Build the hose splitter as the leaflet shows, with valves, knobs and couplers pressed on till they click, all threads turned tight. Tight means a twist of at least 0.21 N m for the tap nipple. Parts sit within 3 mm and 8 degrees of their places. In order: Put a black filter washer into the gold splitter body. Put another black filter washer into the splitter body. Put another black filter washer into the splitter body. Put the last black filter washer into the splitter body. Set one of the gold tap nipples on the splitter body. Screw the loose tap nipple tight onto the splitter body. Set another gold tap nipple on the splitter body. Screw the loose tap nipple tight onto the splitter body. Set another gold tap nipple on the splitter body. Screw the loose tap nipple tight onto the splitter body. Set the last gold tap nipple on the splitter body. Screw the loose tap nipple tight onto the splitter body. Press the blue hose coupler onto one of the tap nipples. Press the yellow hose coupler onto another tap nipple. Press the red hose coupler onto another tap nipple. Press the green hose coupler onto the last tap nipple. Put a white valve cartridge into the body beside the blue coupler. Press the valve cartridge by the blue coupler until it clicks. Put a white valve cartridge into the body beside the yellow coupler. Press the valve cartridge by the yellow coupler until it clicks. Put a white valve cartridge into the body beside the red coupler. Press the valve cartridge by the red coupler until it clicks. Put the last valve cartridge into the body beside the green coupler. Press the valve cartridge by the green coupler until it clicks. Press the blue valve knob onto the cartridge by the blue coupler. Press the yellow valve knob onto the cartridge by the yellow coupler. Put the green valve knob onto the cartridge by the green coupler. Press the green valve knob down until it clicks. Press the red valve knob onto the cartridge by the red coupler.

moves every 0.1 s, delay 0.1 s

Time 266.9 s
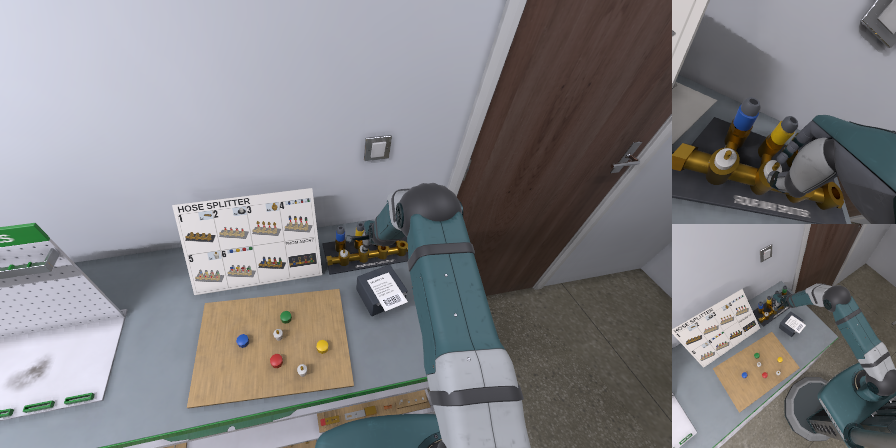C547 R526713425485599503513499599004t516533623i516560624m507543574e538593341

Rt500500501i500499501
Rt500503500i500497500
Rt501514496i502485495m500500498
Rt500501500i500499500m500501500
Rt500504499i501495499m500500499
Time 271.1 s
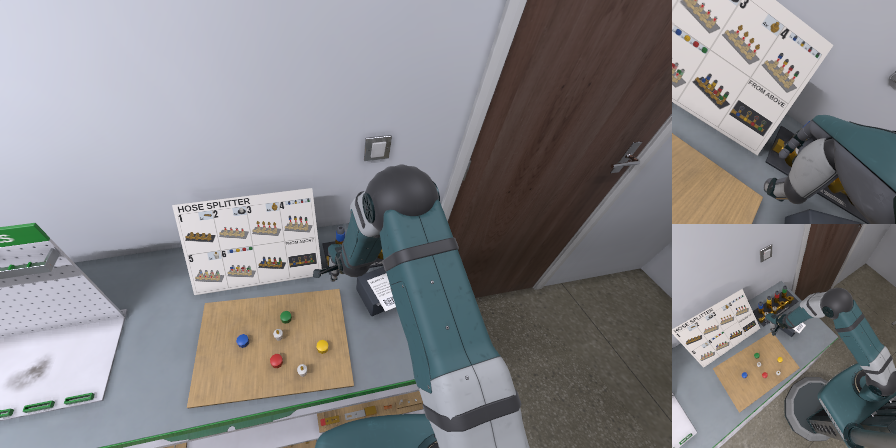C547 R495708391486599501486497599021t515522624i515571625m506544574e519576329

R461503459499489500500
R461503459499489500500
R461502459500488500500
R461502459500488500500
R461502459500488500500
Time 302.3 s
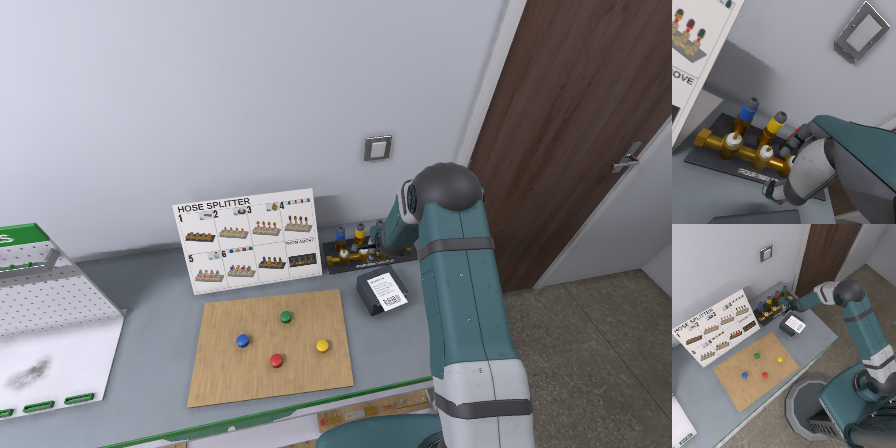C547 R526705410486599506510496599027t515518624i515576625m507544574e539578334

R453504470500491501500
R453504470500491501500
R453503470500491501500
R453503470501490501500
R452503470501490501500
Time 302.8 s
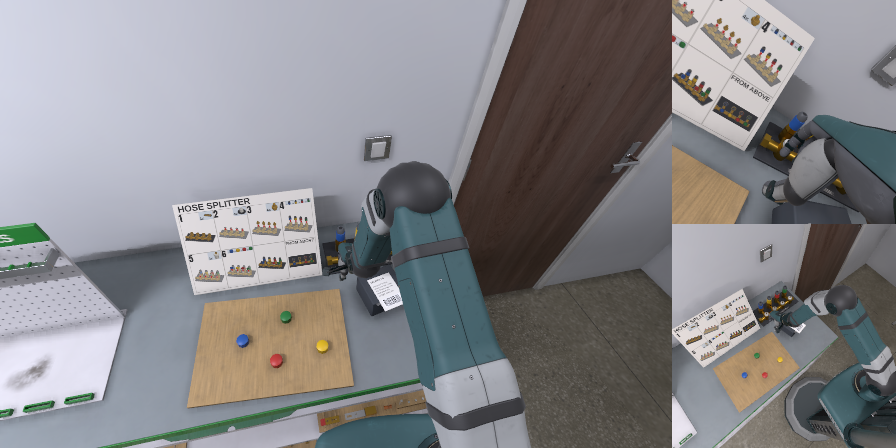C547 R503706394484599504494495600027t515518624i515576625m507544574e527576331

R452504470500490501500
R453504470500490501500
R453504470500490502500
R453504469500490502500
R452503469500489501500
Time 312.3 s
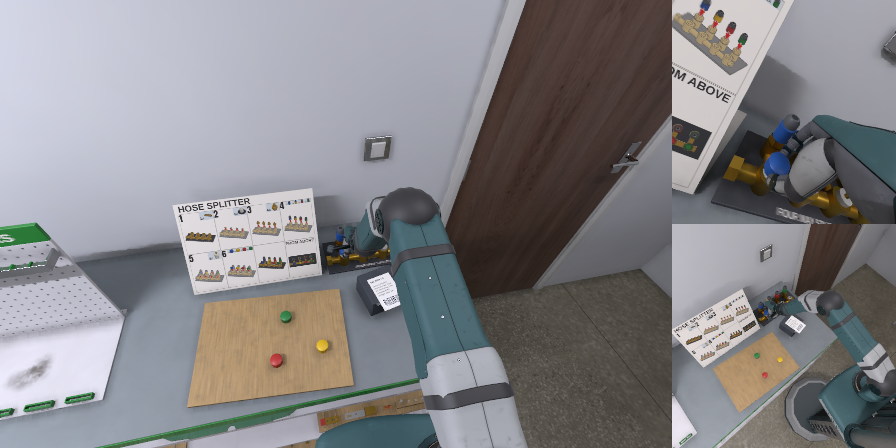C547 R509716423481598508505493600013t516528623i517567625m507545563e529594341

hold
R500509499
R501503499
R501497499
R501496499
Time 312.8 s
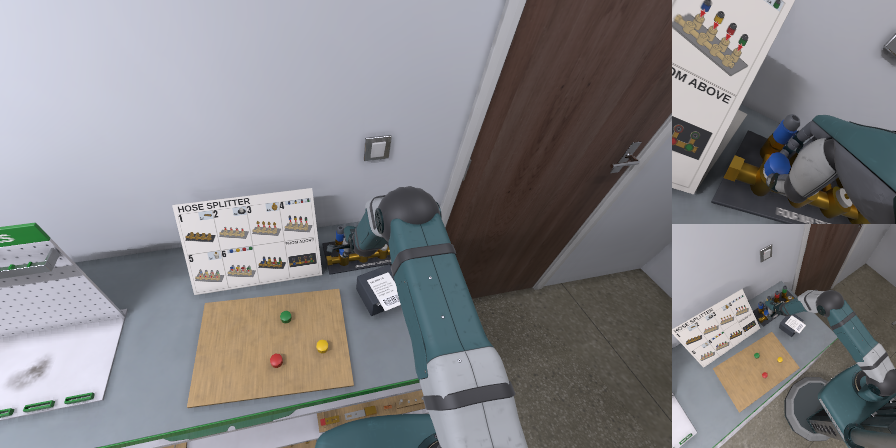C547 R509715422481598508505493600013t515528623i516567625m507545563e529594340

R501496499
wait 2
R501498499t502520494i502479493
R501500499t500501500i500499500
Rt500498500i500502500
Rt500496500i501503500
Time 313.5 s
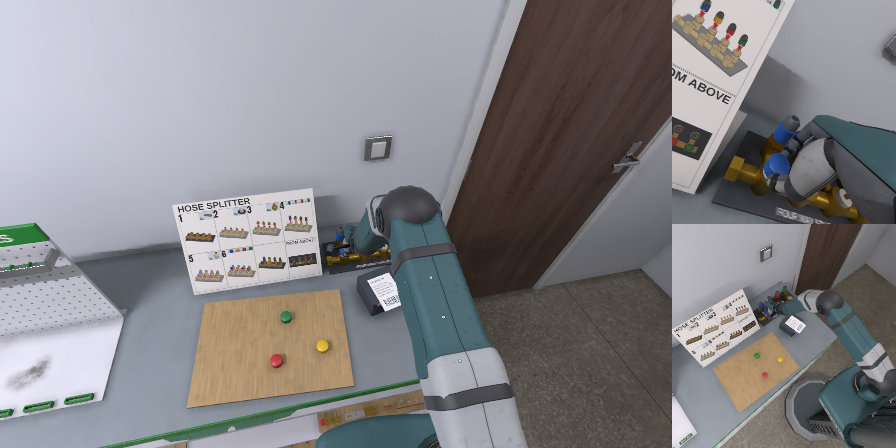C547 R509715422482598507505494600016t515526624i515569625m507545563e530593340

Ri501502500
hold
R500497500t500493500i500505500m500499502
R499487497i499505500m500499506
R498477491500499500500t500495501
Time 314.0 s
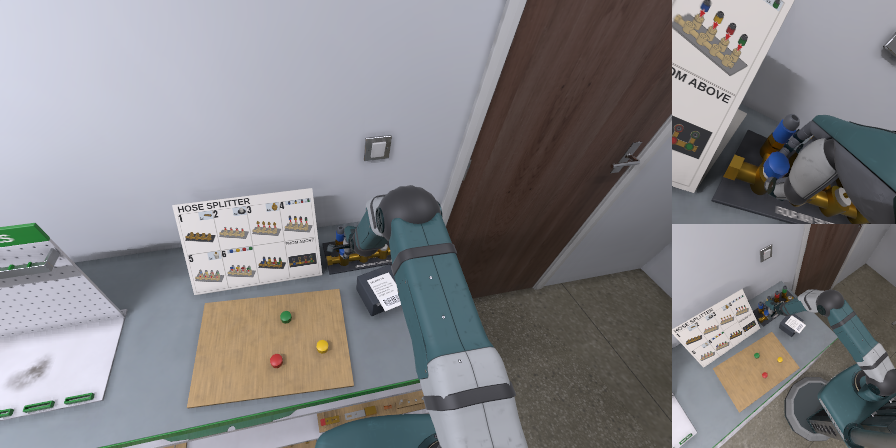C547 R509715421482598507505494600022t515522623i516573625m507545563e530593340

R494481474500497499500i499500500m500500506
R490492456500496499500t500500501m499500506
R487500446500495499500
R486502444500494499500m500500503
R486504444500493499500
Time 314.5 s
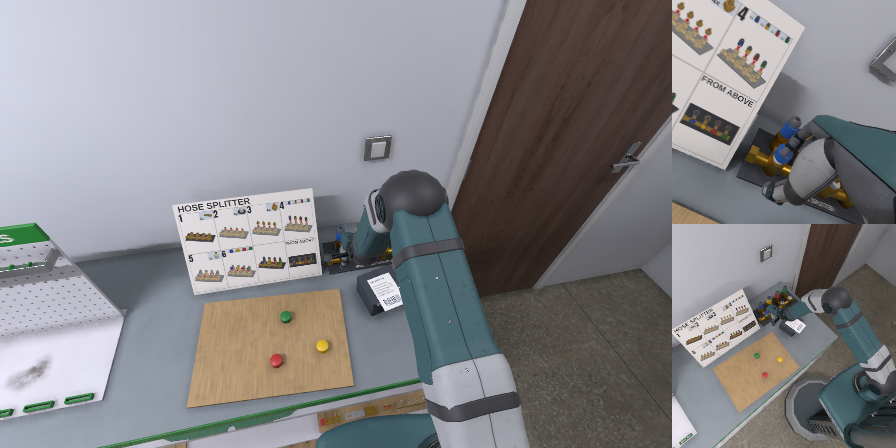C547 R506708406482598507500493600027t515517625i515576625m506544573e527581334

R486504444500493499500m500500501
R486504444500493499500
R485503444500492499500
R485503445500491499500
R485503445500491499500
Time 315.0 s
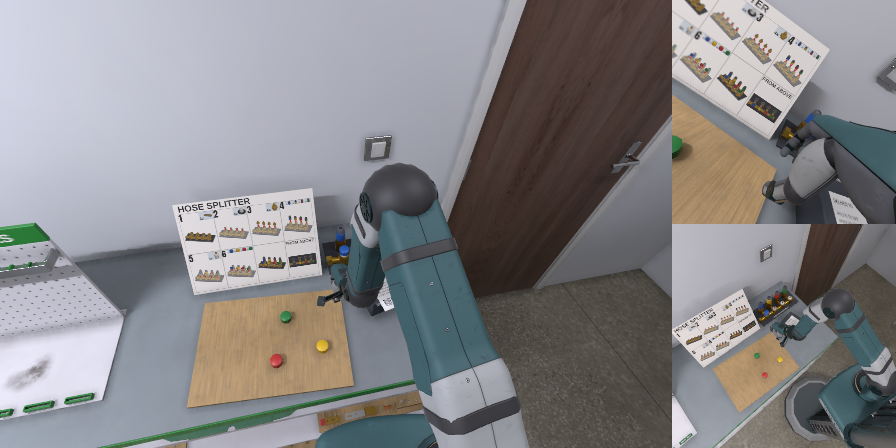C547 R499710377483598506487492599027t515518625i515576625m506544574e521575329

R486504445500490499500
R486504446500490499500
R488503454500491500500
R490502466500493500500
R494501481
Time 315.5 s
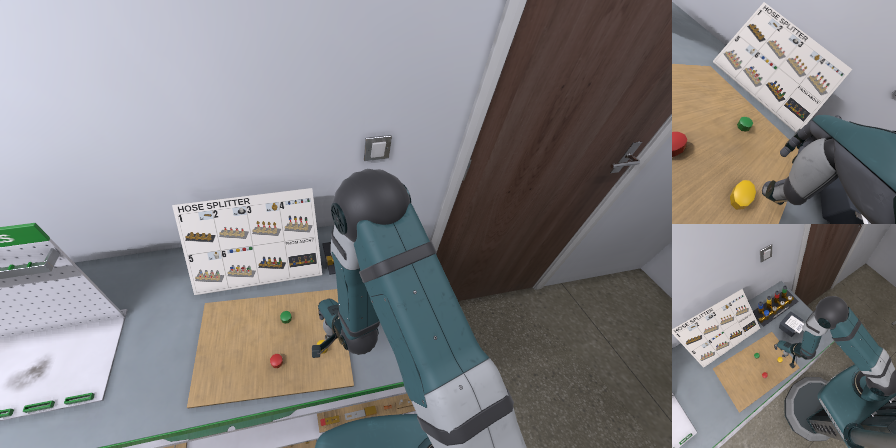C547 R493711350484599505471491595027t515518625i515576625m506544574e512574325

R497501493
hold
R499500500
hold
hold
hold
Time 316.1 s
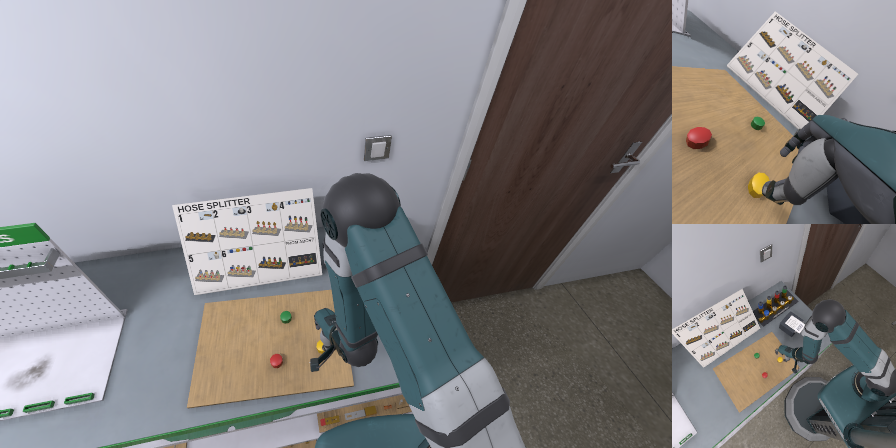C547 R492712345484599504468491594027t515518625i515576625m506544574e509575324

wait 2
R500509500
R501520500
R501529500
R501531500
R501526500
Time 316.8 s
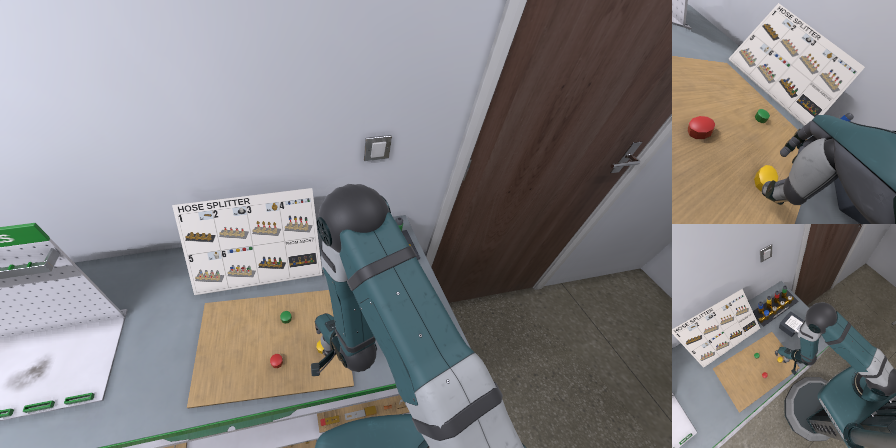C547 R492720345484599504468491594027t515518625i515576625m506544574e507582327

R501519500
R501510500
hold
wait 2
Rt500506500i500495500
hold
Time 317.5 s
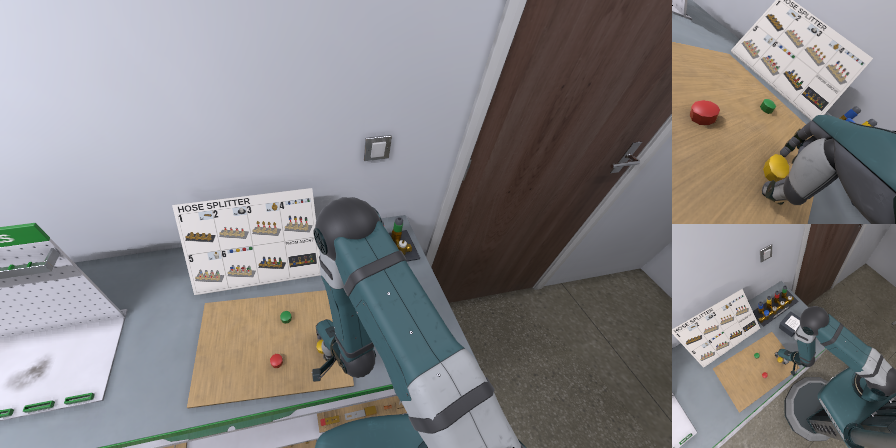C547 R492727345484599504468491594027t515518625i515576625m506544574e506591331

Rt500506500i500495500
Rt500505500i500495500
Rt500505500i500495500
Rt500501500i500499500
Rt502516496i502485496m500500498
Rt503531488i504470488m500500497
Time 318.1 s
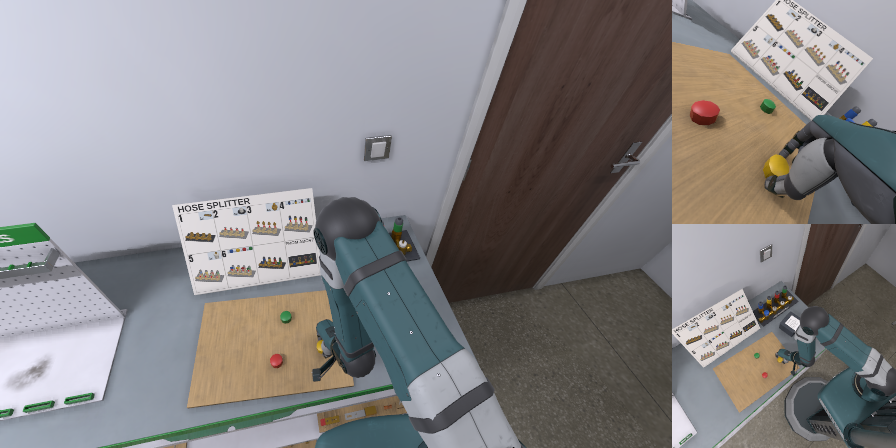C547 R492727345484599504468491594017t515525625i515570626m506543574e506591331

Rt505541480i507460480m500500497
Ri508461481m500500497
Rt504539481i508460480m500500497
Rm500500497
Rm500500497
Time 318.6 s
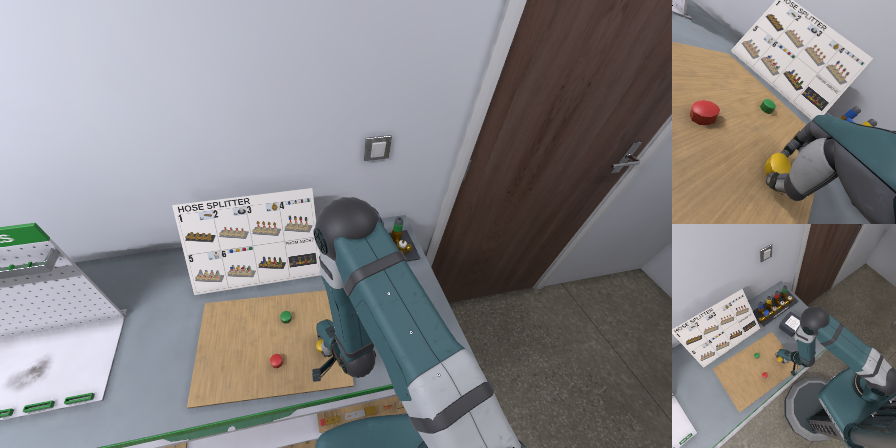C547 R492727345484599504468491594012t516529624i515568625m506544570e506591331

hold
Rm500500497
R500494500
R500482502m500500497
R503476512500502500500
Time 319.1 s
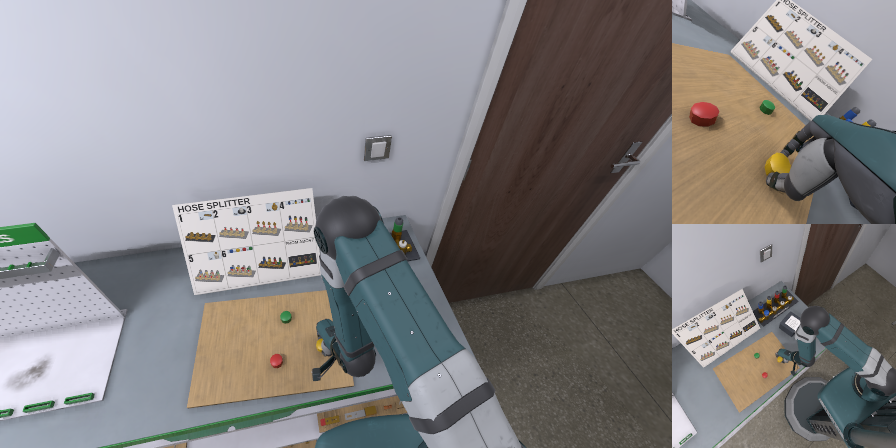C547 R492724345484599504468491594012t516529624i515568625m506544565e506588330

R507480530500506500500
R510487544500508500500m500501499
R511491550500508500500
R511492551500507500500
R512492550500507500500
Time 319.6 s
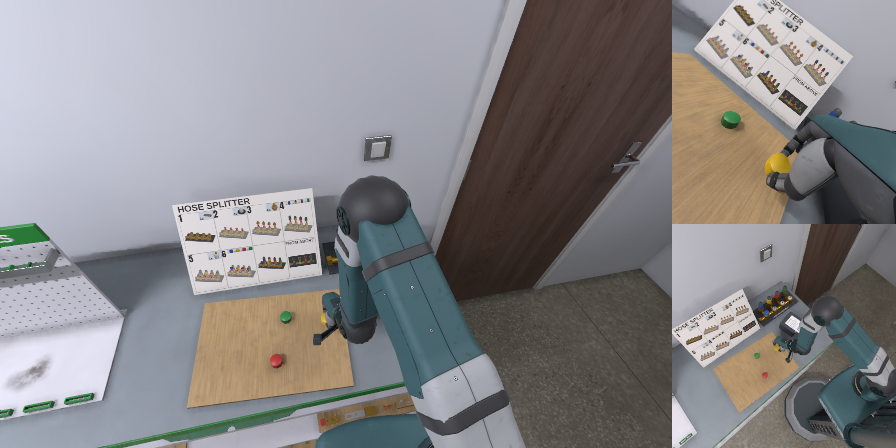C547 R496717363485599505478491597013t516529624i515568625m506545563e514580330

R512492551500507500500
R512492551500506500500
R514492550500506500500
R516492549501506500500
R519491548501506500500
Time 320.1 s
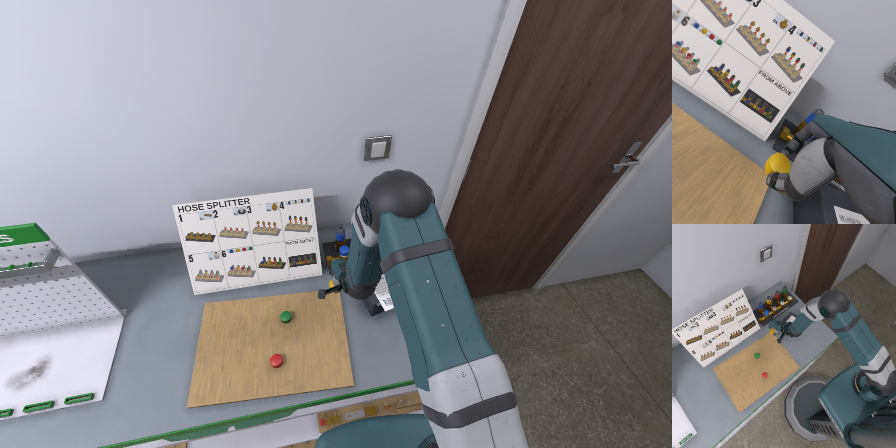C547 R501713390485599506489492599013t516529624i515568625m506545563e522580332

R523490546501506499500
R528489544500506499500
R531488541500507500500
R533488538501507500500
R535488537501507500500
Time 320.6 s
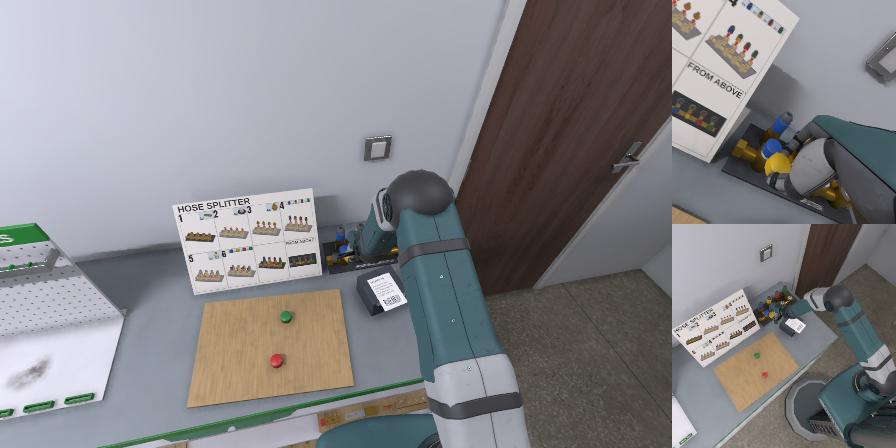C547 R514708412486599508501492600013t516529624i515568625m506545563e531582336

R531493531500506500500
R522503521500504500500
R512508511
R506506504
hold
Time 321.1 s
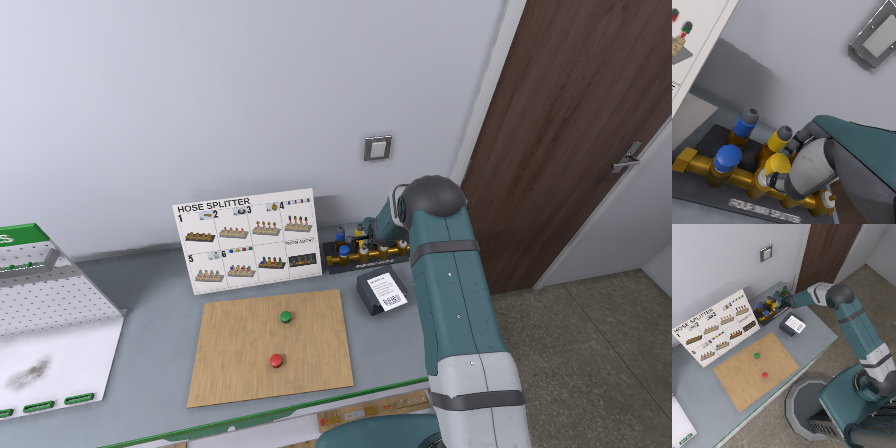C547 R525708424487599509508492599013t516529624i515568625m506545563e537587338

Rt503539482
hold
R500500500500500500500
hold
hold
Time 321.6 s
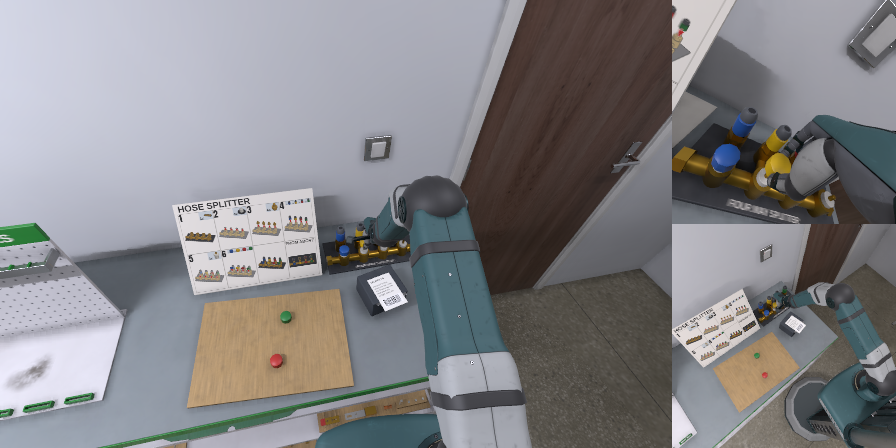C547 R526708424487599509508492599013t514529624i515568625m506545563e538588339

hold
R500506501498501501500
R500511502496501501500
R500513502
R500511501
R500506500
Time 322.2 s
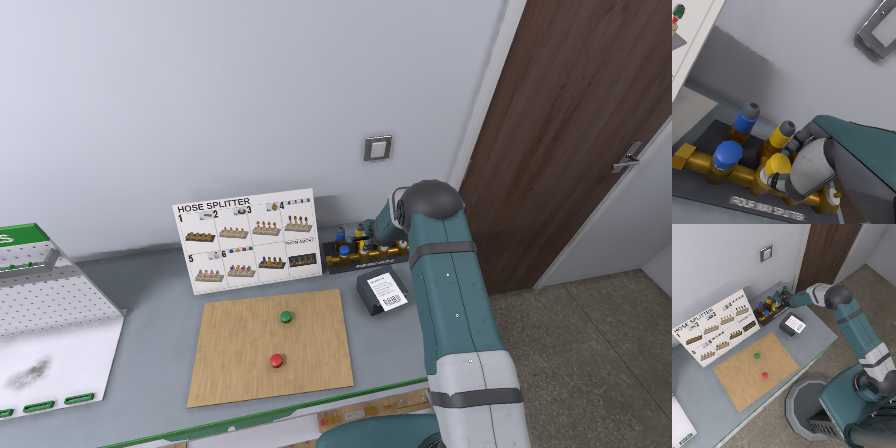C547 R526711425487599506509495599013t514529624i515568625m506545563e537591340

hold
hold
R500505500
R500511500
R500514500
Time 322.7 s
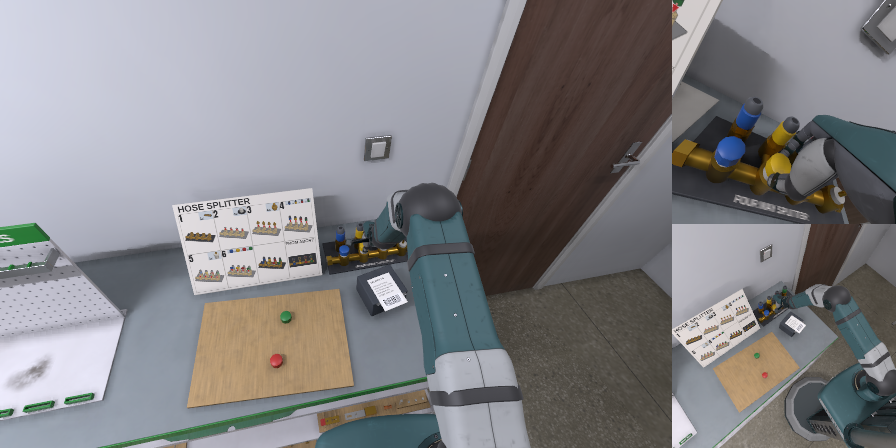C547 R525714425487599506509495599013t514529624i515568625m506545563e537593341

R500513499
R500513499
R500513499t506539481i507461481
hold
hold
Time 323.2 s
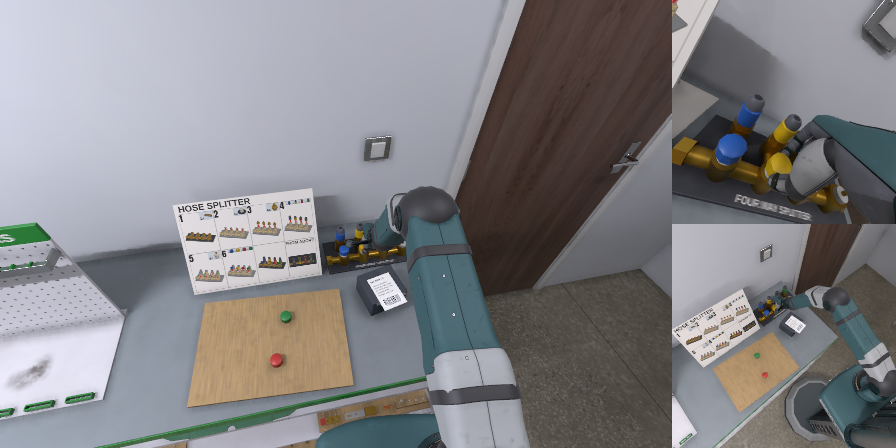C547 R525716426487599507509494599012t514529624i515568625m506545563e537595342

R500504499
R500497499
R500496500
R500496499
hold
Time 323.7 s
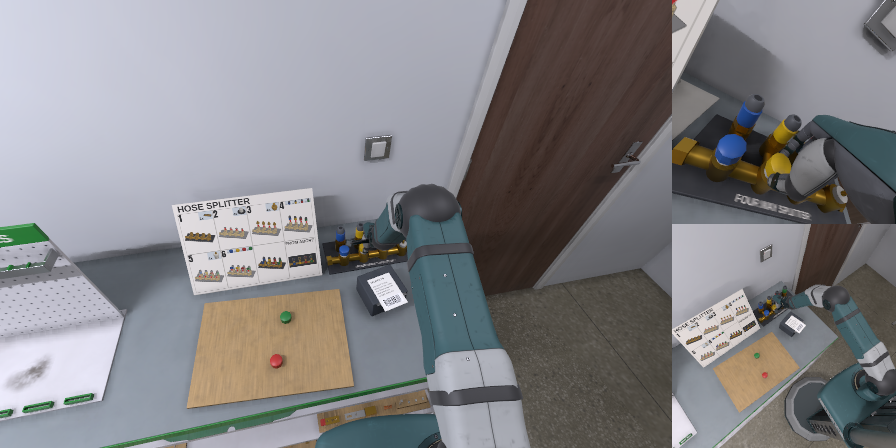C547 R526715424487599506509495599012t514529624i515568625m506545563e537593340

hold
R500498499t503521493i503478493
R500500499t500501500i500499500
Rt500498500i500502500
Rt500496500i500503500
Rt500496500i500503500
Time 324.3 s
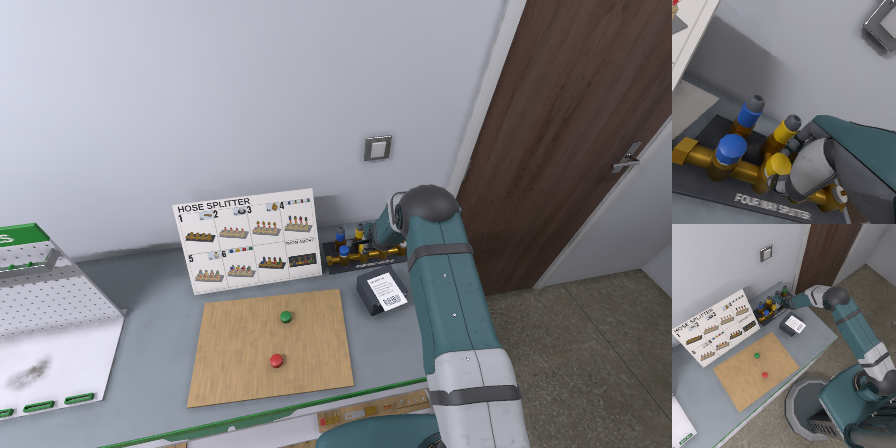C547 R526715425487599506509495599016t513527624i515572625m506545563e537594341

R500500500
hold
Rt501496500i500498500m500499505
Rt501497500m500500506
Rm500500506
Rm500500506
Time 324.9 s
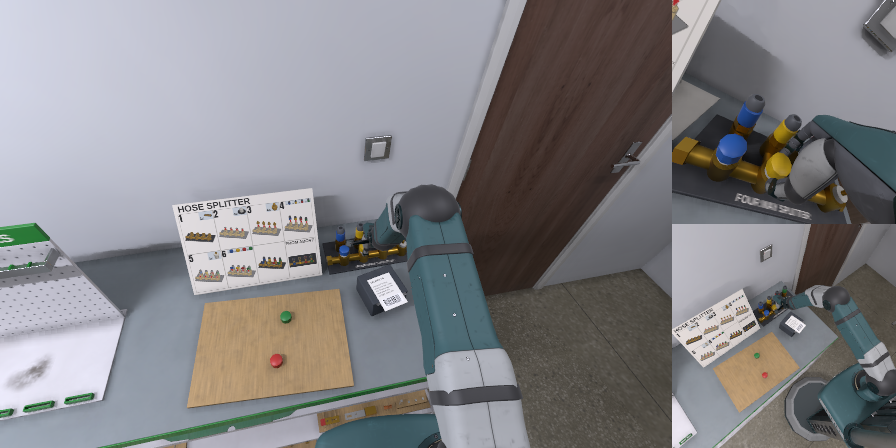C547 R525715425487599506509495599022t514522624i515572625m506544568e537594341

Rm500499504
Rm500500502
R500498500t501496500i501503500m500500501
R500487500i501504500m500500502
R497475498i500503500
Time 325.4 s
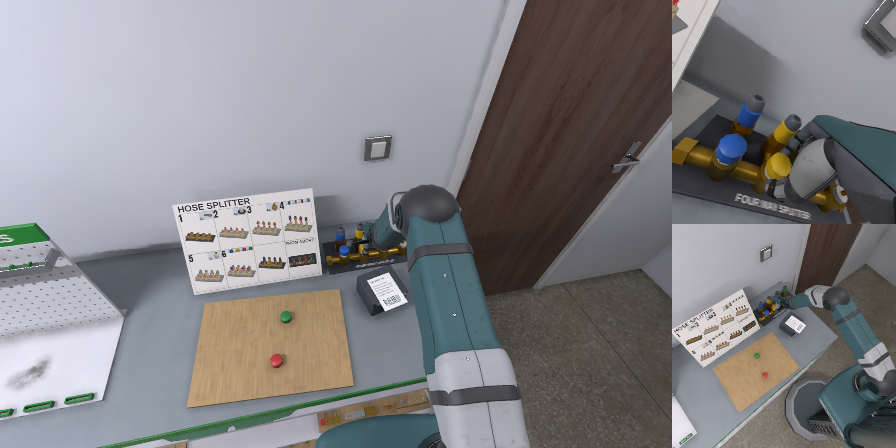C547 R525715425487599506509495599023t514521624i515573625m506544572e537593341

R486473487500497500500
R473481475500494499500
R464492467501491499500
R459501464501490499500
R458505463500489499500
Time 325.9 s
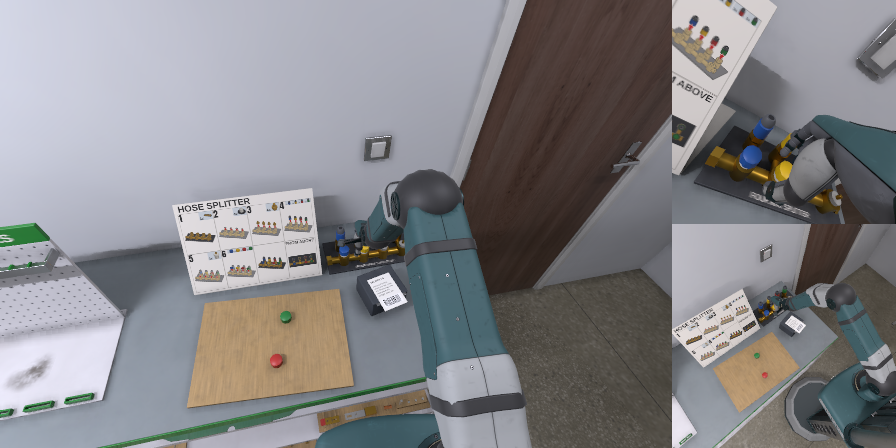C547 R516705416487599506502494600027t515518624i515576625m506543574e533582336

R458505462500489499500
R458505462500489499500
R457505462500489499500
R457506463501488499500
R457505463501488499500
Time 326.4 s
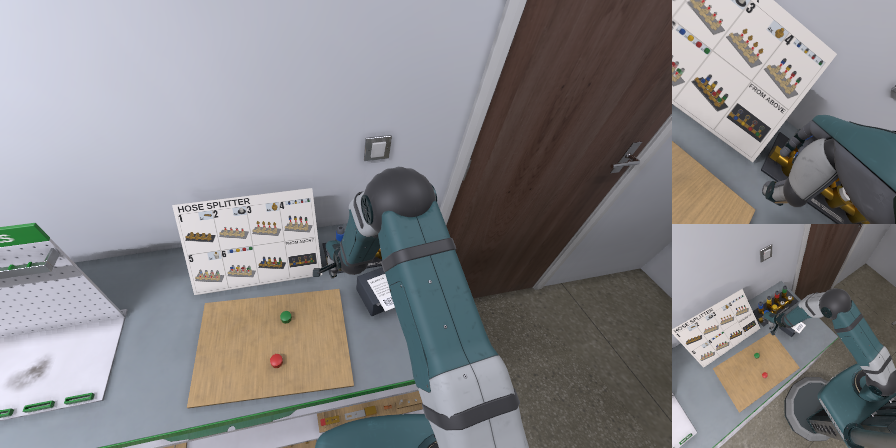C547 R495708397489599505482493598027t515518624i515576625m506543574e521578331

R457505462501488499500
R457505462501488499500
R457505462501487499500
R459505463500487499500
R465504468500490500500
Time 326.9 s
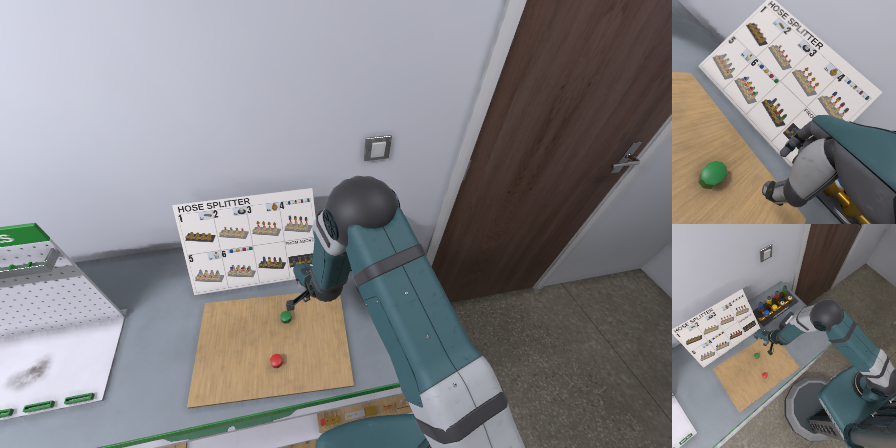C547 R474710378490599505461491592027t515518624i515576625m506543574e508578325

R474503476500492500500
R485502487
R494501495
hold
hold
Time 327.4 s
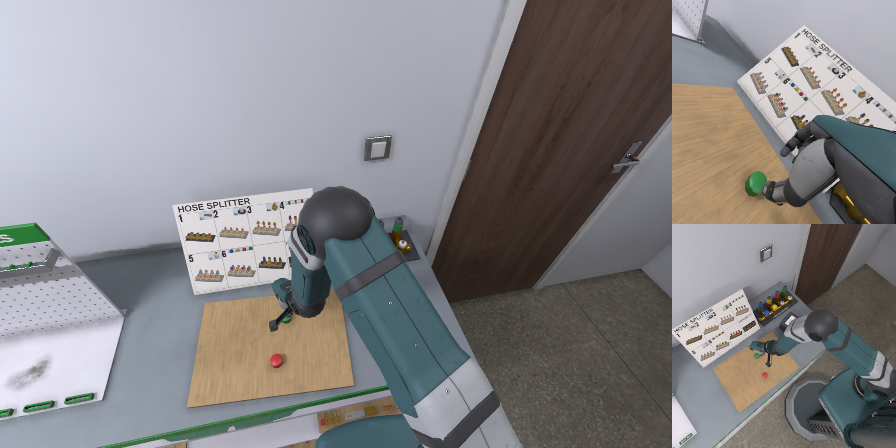C547 R463712368490599504450492586027t515518624i515576625m506543574e501578321

hold
hold
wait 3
R500509500
R501519500
R502528499
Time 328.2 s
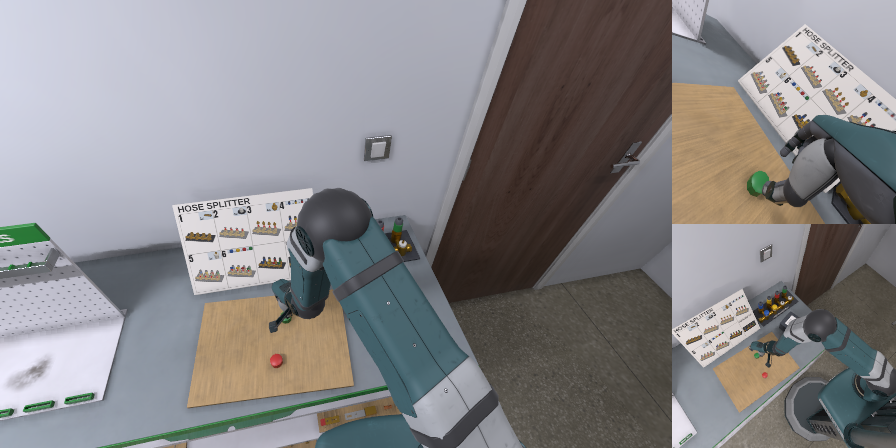C547 R463714368490599504450492586027t515518624i515576625m506543574e501579322

R502531500
R501527500
R501519500
R501509500
R501503500
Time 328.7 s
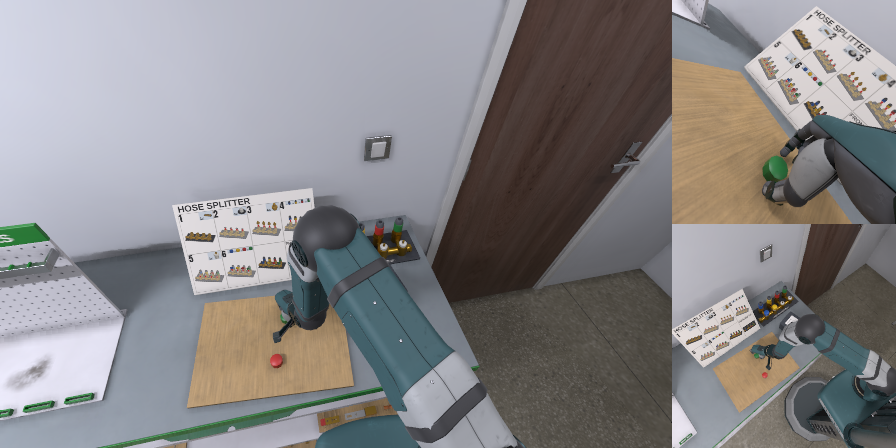C547 R464727368490599504450492586027t515518624i515576625m506543574e498591326

R500500500
hold
Rt500505501i500495500
hold
Ri500495500
Rt500505500i500495500
Rt500505500i500495500
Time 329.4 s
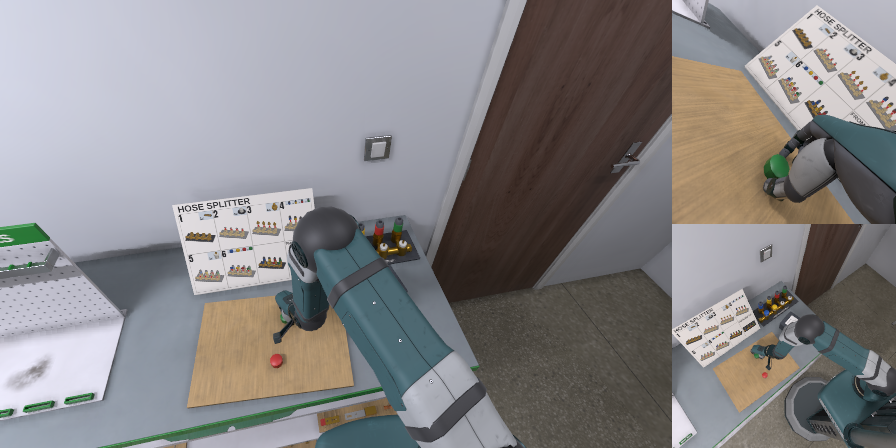C547 R464727368490599504450492586021t515522625i515572625m506543574e498592326

Rt500502500i500499500
Rt501516496i502485496m500500499
Rt503531488i505470488m500500497
Rt505542481i507460480
Rm500500497
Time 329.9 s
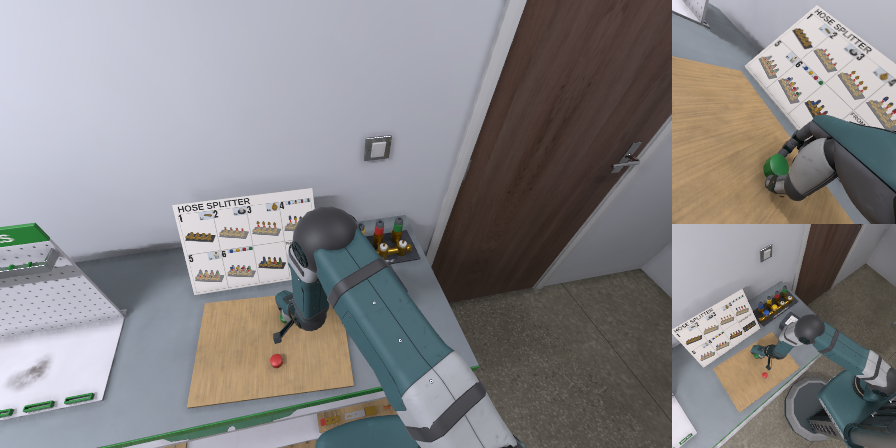C547 R464727368490599504450492586014t515527624i520568625m506543572e498592326

Rt506536484i501463482m500500497
Rt507530489i503469488m500500497
Rt506523492i502476492m500500497
R500498500t505518495i501481495m500500497
R500487500m500500497
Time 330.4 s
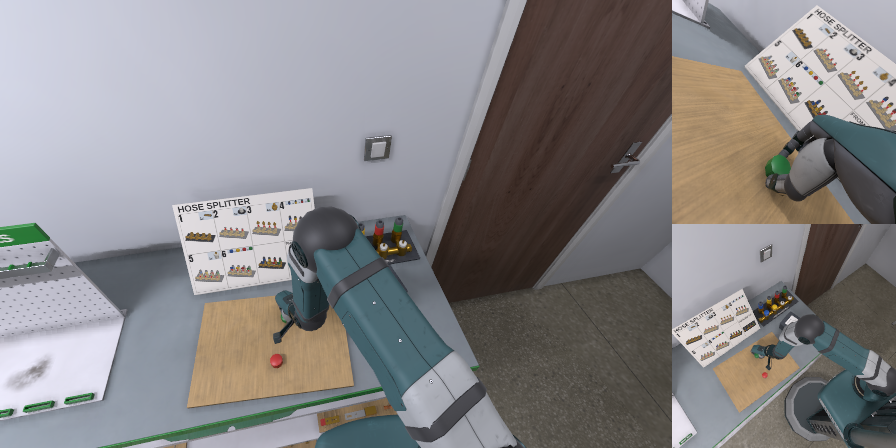C547 R464727368490599504450492586015t516526624i515568625m506543567e498592326

R501473500t501518494m500500497
R505460503500501500500
R511455507500503500500i503481494m500501498
R524464516500506500500t500521494i503479493
R536477524500509500500t501525492i505475491m500501499
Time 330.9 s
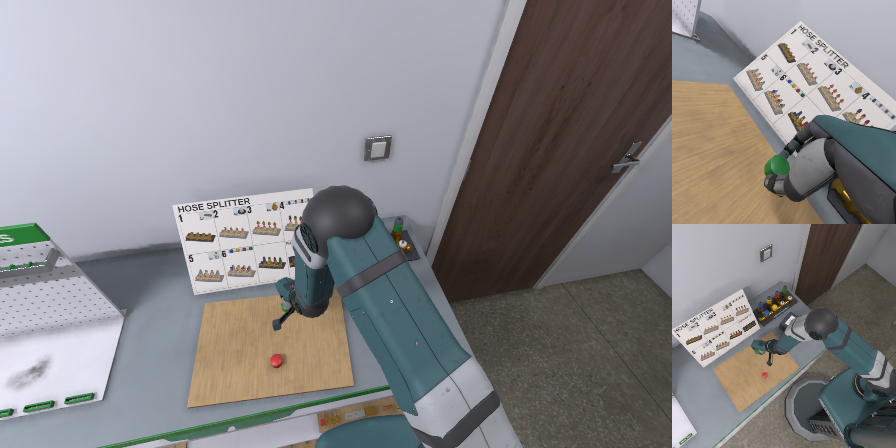C547 R468709371490599505454491588016t517525624i515568625m506544563e505576322

R542488529500511500500i504476492m500501499
R545494530500511500500t500521494i503480494
R546497530500511500500
R547497531500511500500t502526491i504476491
R547497532500511500500t503530489i505472489
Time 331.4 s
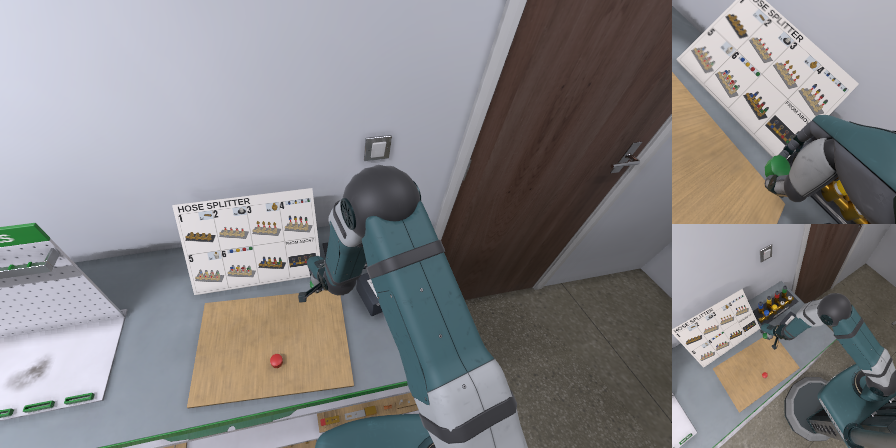C547 R488705384490599506471491595016t516525624i515568625m506545562e515573326

R548497531500511500500t503534487i505468486
R548497531500511500500t504537484i503465483
R547496531500510499500t507540482i501462480
R547497531500510499500t509540482
R548497530500510500500i506462481
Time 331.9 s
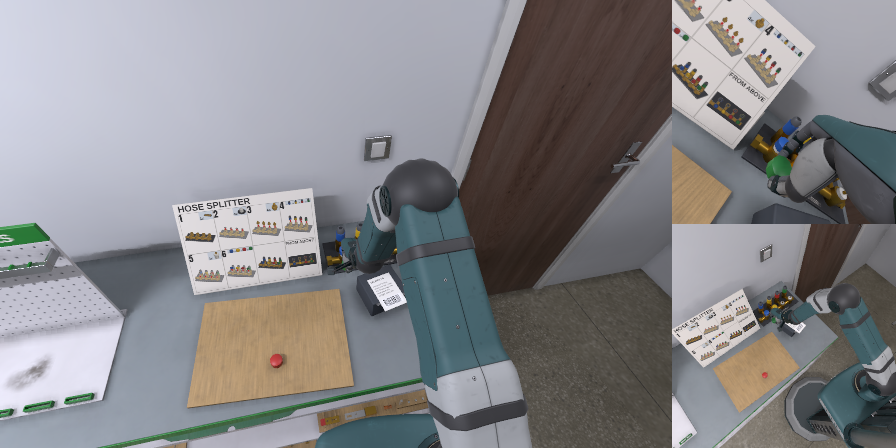C547 R512704400492599507489492599015t512527624i516567625m506545562e528574331

R548497530500510500500t508537484i505466484
R547496530501509500500t508540481i506462481
R547496530501508499500
R547496530500508499500
R547497530500508500500i506462481
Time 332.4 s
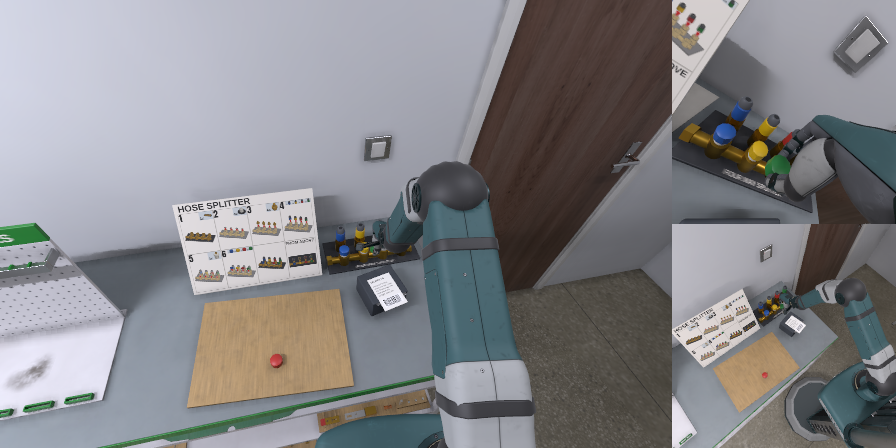C547 R535702416494599509506492599015t517527624i516567625m506545562e541578334

R547498530500508500500t504537484i505464483
R546500529501507500500t504538483
R542505526501507500500t504540481i506462481
R529514517
R515520509500502500500
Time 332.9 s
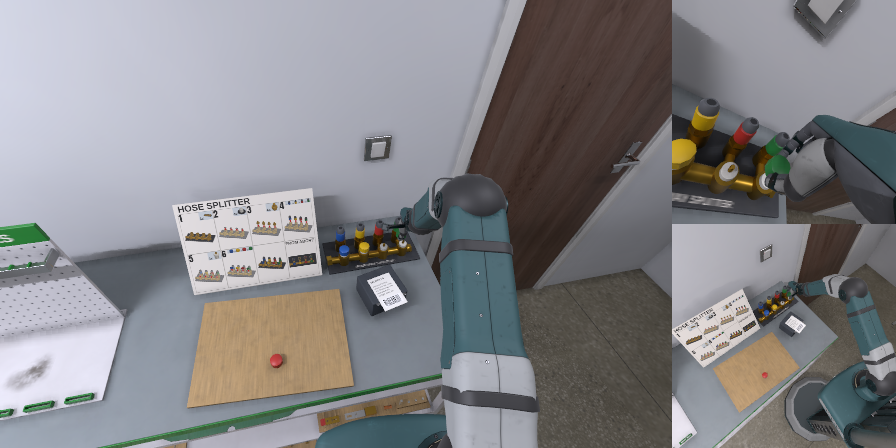C547 R557703431494599509519492598015t517527624i516567625m506545562e551586338

R505515503
Rt504534486i505467486
Rt503527490i503474490m500501498
Rt502520494i503481494
Rt501518495i503482495m500500499
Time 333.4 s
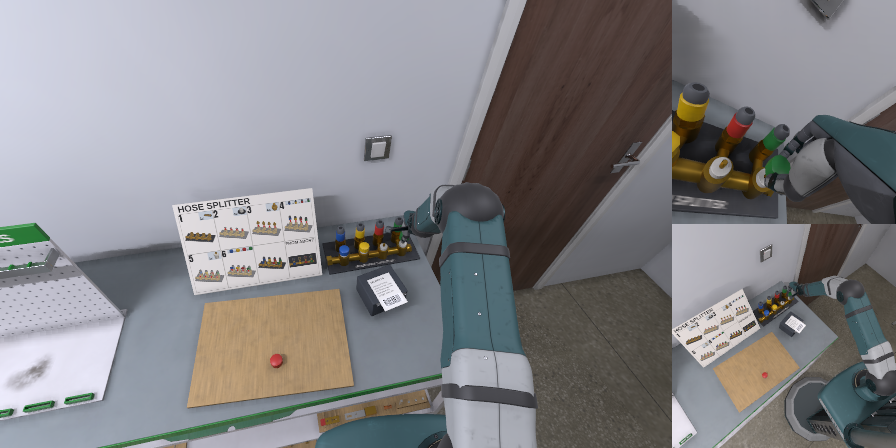C547 R559708432495599509520492598015t517526624i515567625m506546561e553592340

R500500500m500499501
hold
hold
hold
R500505501498499500500
R501510502497499499500
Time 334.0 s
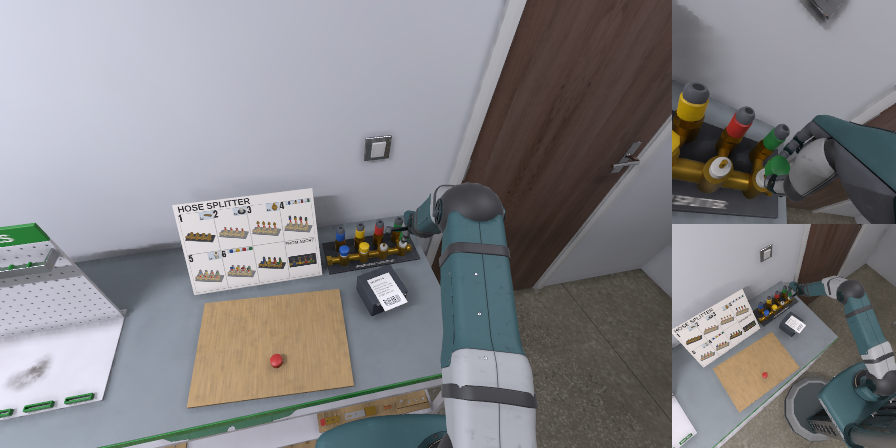C547 R559708432495599509520492598016t517525624i515567625m506545562e553593340

R501513502
R500511501499500500500
R500506500t500519495m500500501
hold
hold
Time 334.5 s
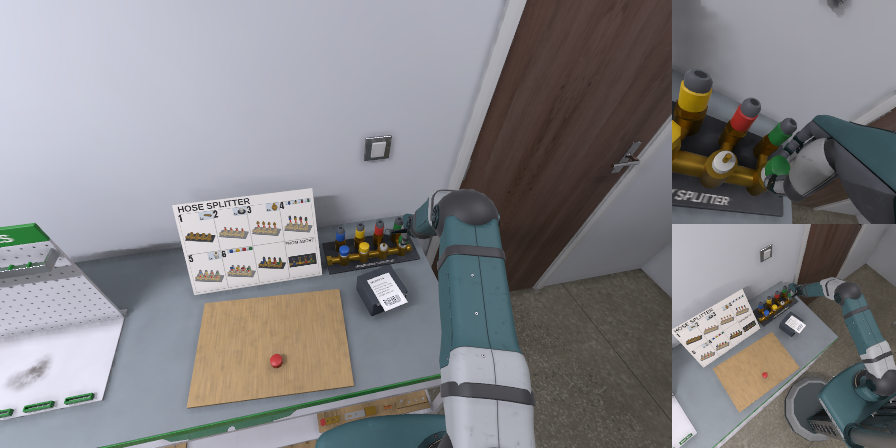C547 R559713432495600506519495598016t517525624i515567625m506545562e553597341

hold
R500506500
R500511500
R500514500
R500514499t500521494i503480494
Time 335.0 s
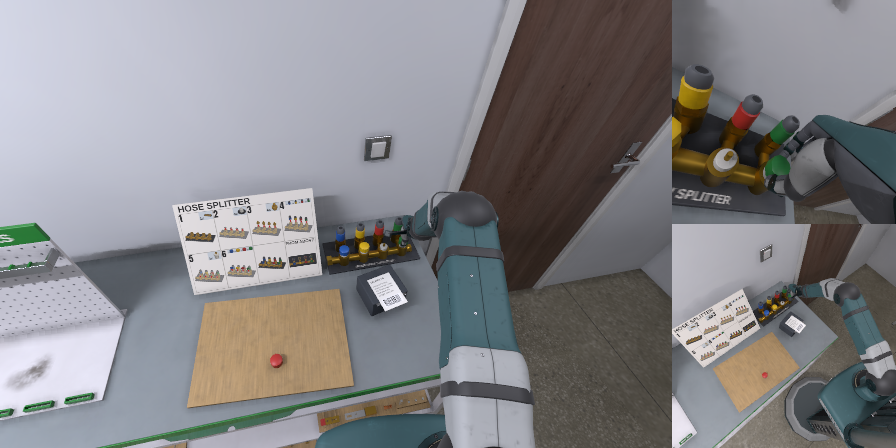C547 R559715433495600506519495598016t516526624i515567625m506545563e553598342

R500514499t501525492i504476492
R501512499t501529490i505472489
Rt502532487i505469487
R501509499t503535485i503466484
Rt505538482i499464481
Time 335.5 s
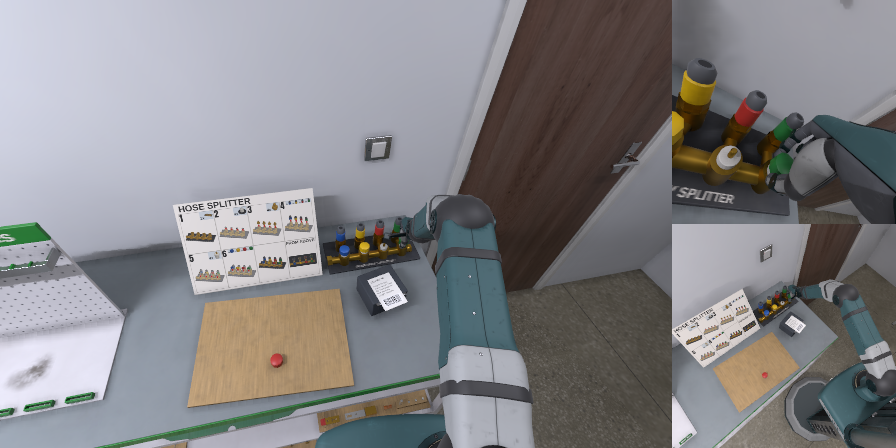C547 R559717433495600507519494598012t516528623i521565625m506545563e553600343

hold
R503506499
R504501499
R504496499
R503495499
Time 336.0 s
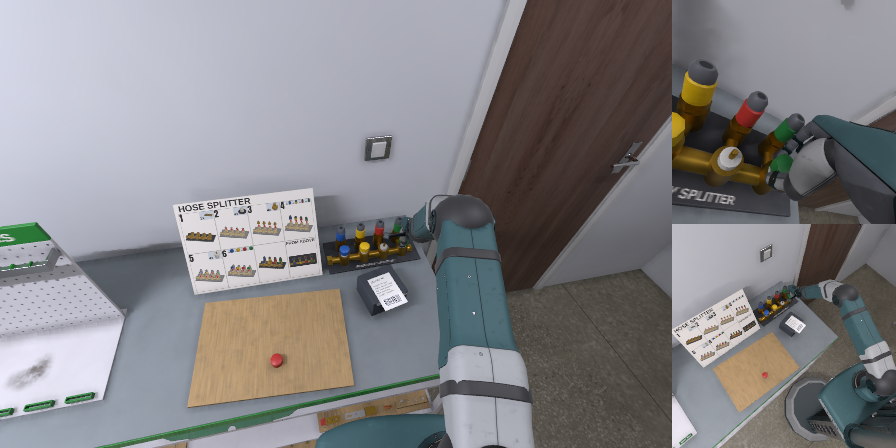C547 R559717433495600507519494598011t518529623i517565625m506545563e553600343

hold
hold
hold
R502501500
R502503500
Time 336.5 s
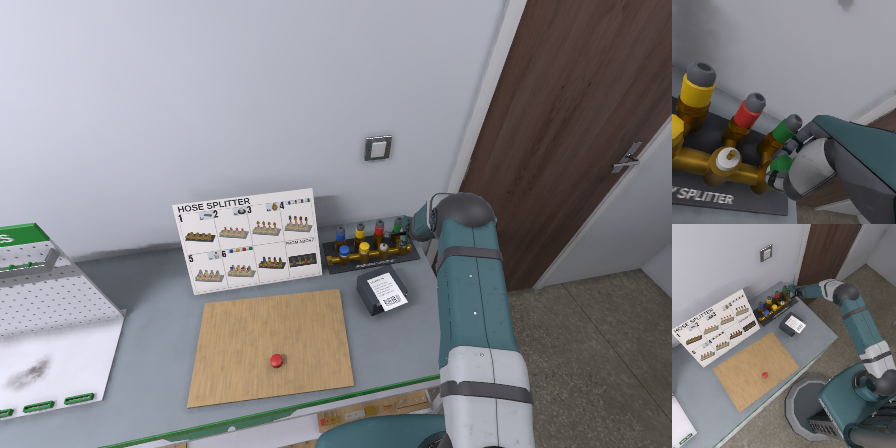C547 R559716432495600506519495598011t519529623i517565625m506545563e553599342

R502503500
hold
hold
hold
Rt500520493i501480493
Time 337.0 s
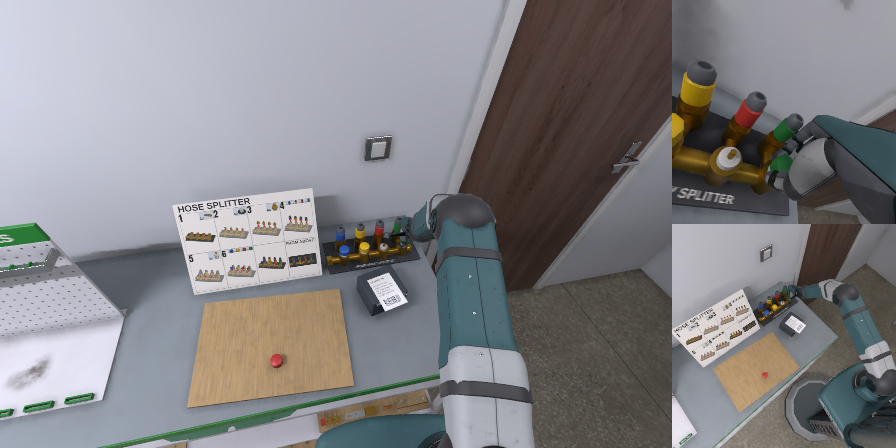C547 R559716432495600506519495598011t519529623i517565625m506545563e553599342

Rt500499500i500499500
Rt500498500i501502500
Rt499496500i501504500
Rt499497500i501504500
hold
